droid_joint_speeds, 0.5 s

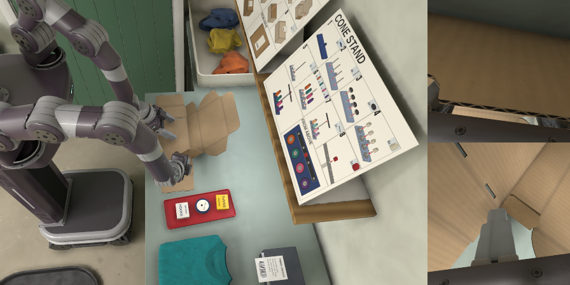R joints 10 70 2 93 -89 -42 107, 533 -121 50, 30 63 -72, 25 67 70, 0. L joints -26 31 79 58 39 -30 -12, 484 57 21, 65 3 -76, -5 100 0, 80. Torso joints 754. Base. Camera 509 -706 1075, 11 54 -83, 99 -10 7

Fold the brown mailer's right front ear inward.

[0.34, -0.36, 0.47, 0.47, 0.56, 0.03, -1.70, 1.00, 0.00, 0.00, 0.00, 0.00, 0.00, 0.00, 0.00, 0.15, 0.000, 0.000, 0.000, 0.000]
